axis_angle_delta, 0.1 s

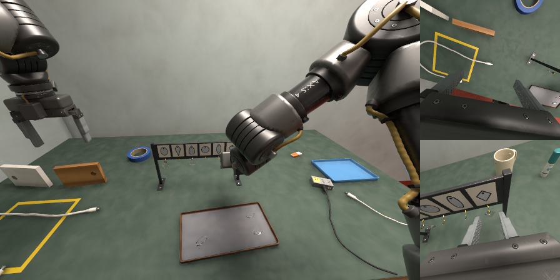R 543 -188 126, 72 -10 -68, -13 -99 0, 40. L 579 316 261, 0 0 -100, 0 -100 0, 110. Base. Camera 139 -19 467, 85 -18 -50, -20 -98 0

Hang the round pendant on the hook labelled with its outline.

right position: -1.5 2.0 0.0; rotation: -0.52 0.71 -0.46 0.1
left position: 0.0 0.0 0.0
base: 0.0 0.0 0.0
